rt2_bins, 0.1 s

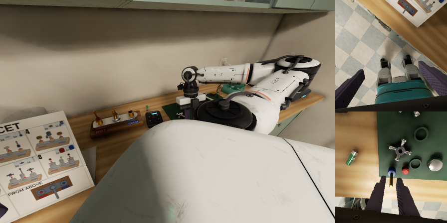R 107 -490 71, -18 23 -96, -79 -61 0, 25. L 304 29 324, 0 0 -100, 0 -100 0, 128. Base. Head -71 39. Camera 97 -81 495, 25 -73 -63, -95 -32 0

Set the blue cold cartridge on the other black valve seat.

0 128 128 123 128 128 128 206 128 128 128 128 128 128 0 128 128 128 128 128
